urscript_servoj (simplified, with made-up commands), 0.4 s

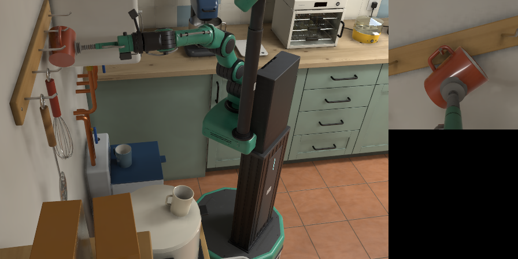R joints -84 37 -20 59 110 -38 76, 289 679 858, 66 75 -2, 74 -65 -17, 40. Torso joints 678. Camera -643 1402 1419, 44 -66 -61, -82 -58 3
servoj([-1.4667, 0.6432, -0.3461, 1.0302, 1.9217, -0.6661, 1.3189])
rq_move(0)
set_torso([0.678])

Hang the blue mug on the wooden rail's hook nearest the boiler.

servoj([-1.4652, 0.6302, -0.3464, 1.0464, 1.9191, -0.6638, 1.3228])
